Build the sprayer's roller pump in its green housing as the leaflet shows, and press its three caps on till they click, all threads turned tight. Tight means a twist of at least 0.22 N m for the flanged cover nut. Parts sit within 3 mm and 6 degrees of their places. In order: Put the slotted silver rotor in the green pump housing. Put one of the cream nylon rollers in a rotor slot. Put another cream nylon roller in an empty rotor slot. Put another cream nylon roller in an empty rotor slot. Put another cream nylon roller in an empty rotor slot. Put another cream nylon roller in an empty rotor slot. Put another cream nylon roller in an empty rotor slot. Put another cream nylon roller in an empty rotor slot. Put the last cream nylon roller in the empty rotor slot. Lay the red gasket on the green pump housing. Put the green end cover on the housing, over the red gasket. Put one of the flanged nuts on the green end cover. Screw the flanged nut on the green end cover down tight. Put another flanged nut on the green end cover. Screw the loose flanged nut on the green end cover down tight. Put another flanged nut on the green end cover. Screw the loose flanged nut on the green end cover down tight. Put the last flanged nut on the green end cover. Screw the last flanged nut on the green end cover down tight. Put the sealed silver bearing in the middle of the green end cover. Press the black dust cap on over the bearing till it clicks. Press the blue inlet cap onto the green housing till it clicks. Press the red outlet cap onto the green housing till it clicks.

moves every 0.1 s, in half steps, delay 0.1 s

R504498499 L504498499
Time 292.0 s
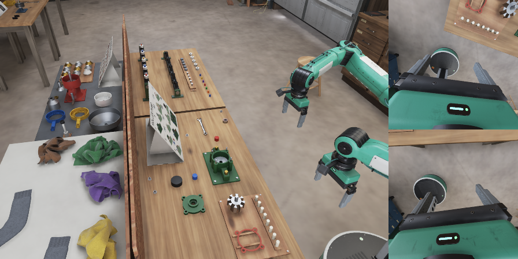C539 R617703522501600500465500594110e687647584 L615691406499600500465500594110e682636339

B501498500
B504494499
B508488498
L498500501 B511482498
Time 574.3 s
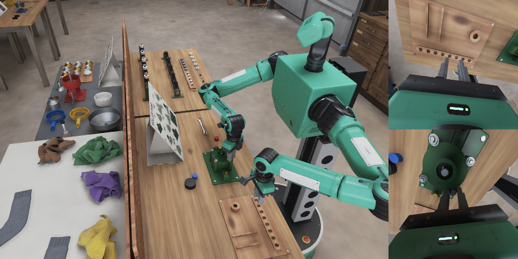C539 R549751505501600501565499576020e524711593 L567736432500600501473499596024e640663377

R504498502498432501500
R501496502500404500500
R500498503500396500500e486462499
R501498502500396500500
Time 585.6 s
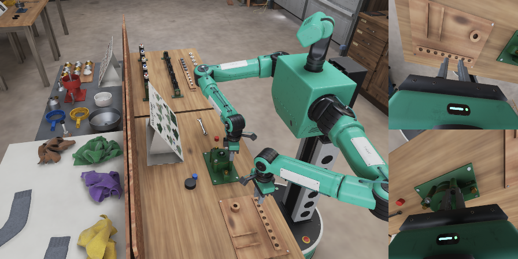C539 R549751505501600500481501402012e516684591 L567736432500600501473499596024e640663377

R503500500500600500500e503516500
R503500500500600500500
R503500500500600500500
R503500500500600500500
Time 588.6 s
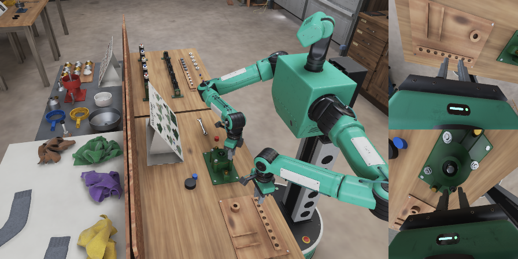C539 R549746505501600501547499588024e522706592 L567736432500600501473499596024e640663377

R501498502
hold
R502498506500500500520
R502490524e494488521
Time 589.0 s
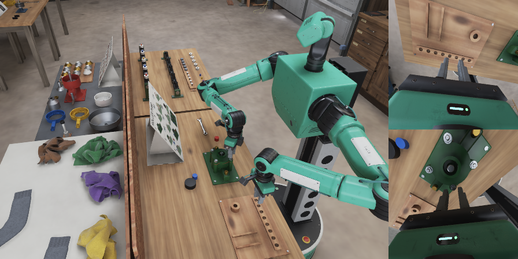C539 R549746506501600501547499588035e522706592 L567736432500600501473499596024e640663377

R503484547e486466546
R504488577e486460574
R502494600e496476599
R502500610e508492610
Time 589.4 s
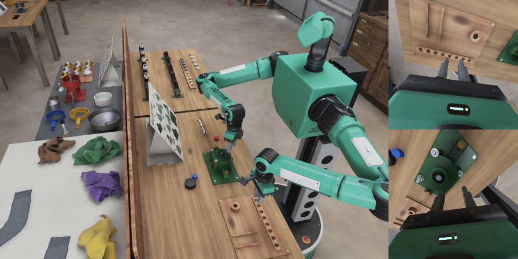C539 R550744521501600500547499588044e520699608 L567736432500600501473499596024e640663377

R502504610500500500500e518494612
R503512607
R503518607
R504526608
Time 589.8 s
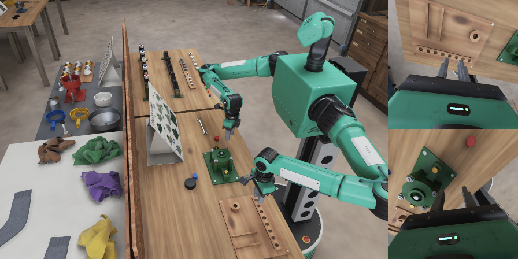C539 R550747548501600500547500588044e526699634 L567736432500600501473499596024e641663377

R503530607
R503530604
R503530604
R503530604
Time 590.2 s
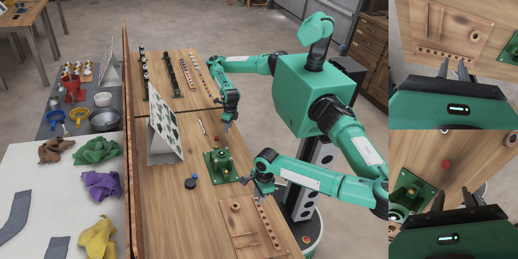C539 R550753568501600500547500588044e541697660 L567736432500600501473499596024e640663377

R503530604
R503530604501500502500
R503530604
R503530604
